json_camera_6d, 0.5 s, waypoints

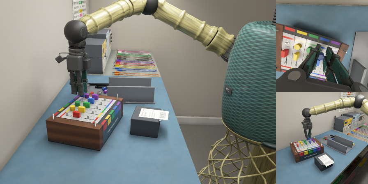R -241 -11 957, -4 93 38, 24 -36 90, 18. Base. Camera 511, 4 -92 -38
{"arm": {"position": [-0.241, -0.011, 0.957], "rotation": [-0.970, -0.127, 0.206, 0.239, -0.357, 0.903], "gripper": 0.018}, "base": [0.000, 0.000, 0.000]}

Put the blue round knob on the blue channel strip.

{"arm": {"position": [-0.241, 0.005, 0.963], "rotation": [-0.970, -0.127, 0.206, 0.239, -0.358, 0.903], "gripper": 0.000}, "base": [0.000, 0.000, 0.000]}
